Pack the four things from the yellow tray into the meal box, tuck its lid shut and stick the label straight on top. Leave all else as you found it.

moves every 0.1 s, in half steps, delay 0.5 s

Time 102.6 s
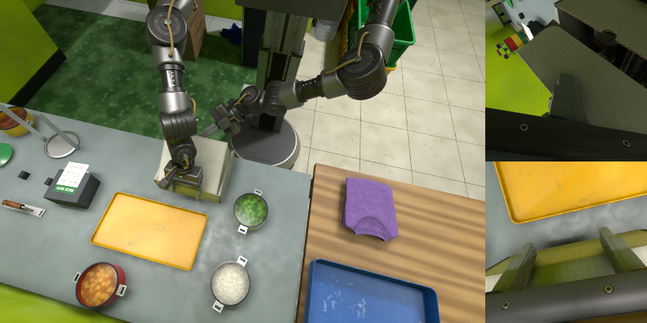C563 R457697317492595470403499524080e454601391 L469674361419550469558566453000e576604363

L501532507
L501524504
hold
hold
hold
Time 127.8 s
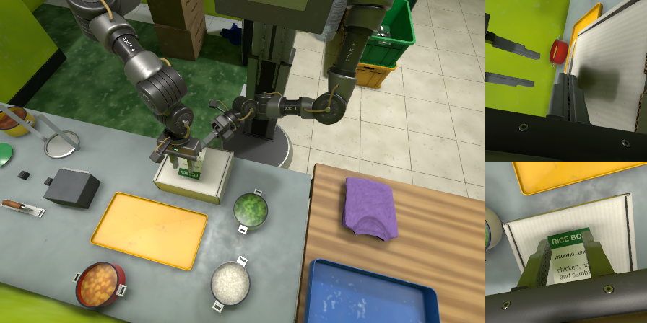C563 R459673329495598480403500525040e423583383 L468679351428524434507596527000e576650378

R501516501
R501508501500498500500 L500498500500500500512
hold
R500506500
hold
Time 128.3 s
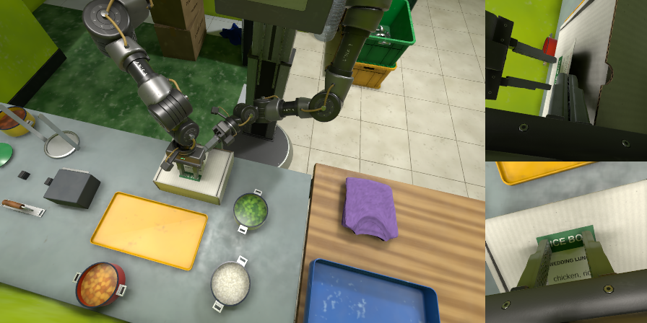C563 R460691332495598480403500525040e425595384 L468688353428523434507596527000e575653382

L501500501
L507498507e502498496
L517494514
L532486528
R500504500 L547478538499500499512
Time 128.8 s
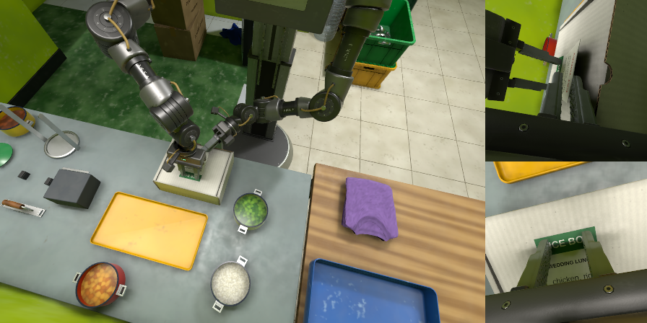C563 R460692332495598480403500524040e425595384 L468688353428523434507596527012e575653382

R501494504 L563466539
R503484511 L573454530500498500537
R508484534 L579444516
R514494553e477494511 L581436506499500501535e578496495
R513512548 L576434499499500501500e582498502
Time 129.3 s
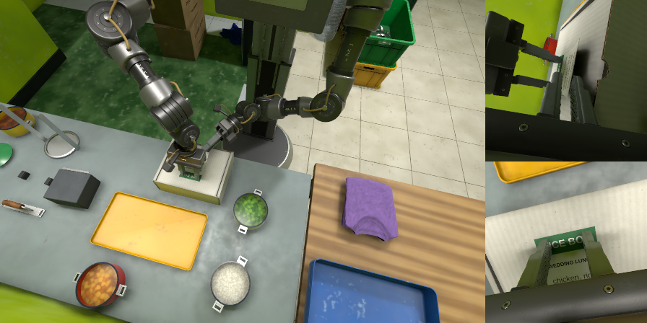C563 R460692332495598480403500524040e425595384 L472686357428524434507596527012e580654382

R507522527 L565442496499500501513e578502514
R503520509 L548458495e556502515
R500506503 L530474496
R501496504 L514486497
R503486511
